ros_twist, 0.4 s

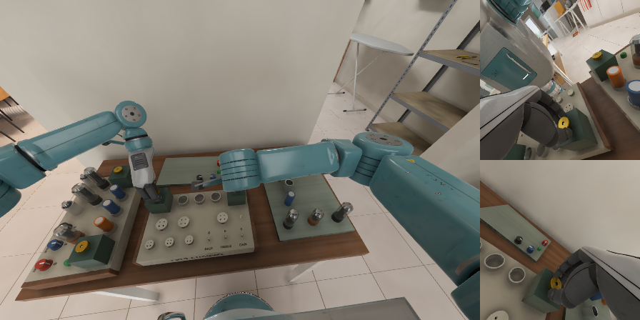R 438 -26 130, 0 1 -100, 99 -14 0, 18, tips 14 29 124, 21 63 125, 4 61 125. L 437 218 129, 0 0 -100, 96 28 0, 18, tips 15 -30 124, 21 -64 125, 4 -61 125. Base. Head -6 47. Camera 145 -9 551, 68 -7 -73, -11 -99 0

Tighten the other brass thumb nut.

right_twist: {linear: {x: -0.001, y: 0.000, z: 0.001}, angular: {x: 0.00, y: -0.01, z: -0.03}}
right_gripper: {position: 0.003}
right_thumb: {thumb_x: -0.002, thumb_y: -0.014, thumb_z: 0.006}
right_index: {index_x: 0.002, index_y: 0.008, index_z: 0.003}
right_middle: {middle_x: 0.001, middle_y: 0.003, middle_z: 0.003}
left_twist: {linear: {x: 0.000, y: 0.001, z: 0.001}, angular: {x: -0.01, y: 0.00, z: -0.02}}
left_gripper: {position: 0.003}
left_thumb: {thumb_x: -0.003, thumb_y: 0.008, thumb_z: 0.003}
left_index: {index_x: 0.002, index_y: -0.006, index_z: 0.002}
left_middle: {middle_x: 0.000, middle_y: 0.000, middle_z: 0.000}
cmd_vel: {linear: {x: 0.000, y: 0.000}, angular: {z: 0.000}}
head: {pan: 0.00, tilt: 0.00}
